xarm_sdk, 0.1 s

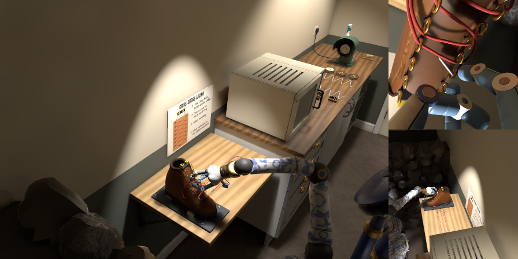R 653 58 984, 81 22 -54, -12 97 21, 23, tips 0 28 103, 13 8 146, -13 7 147. Base. Camera 121 1125 2038, 38 -75 -54, -87 -48 5
arm.set_servo_cartesian([653.4, 57.5, 983.6, 158.3, 54.5, 169.0])
arm.set_gripper_position(138)
arm.move_thumb(0.0, 28.1, 102.8)
arm.move_index(13.1, 7.7, 146.5)
arm.move_middle(-13.2, 7.4, 146.6)
base.move(0.0, 0.0, 0.0)

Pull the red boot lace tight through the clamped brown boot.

arm.set_servo_cartesian([657.0, 50.7, 979.7, 151.7, 55.2, 170.8])
arm.set_gripper_position(141)
arm.move_thumb(0.0, 28.7, 102.5)
arm.move_index(13.2, 7.8, 146.4)
arm.move_middle(-13.3, 7.3, 146.7)
base.move(-0.1, 0.0, 0.0)
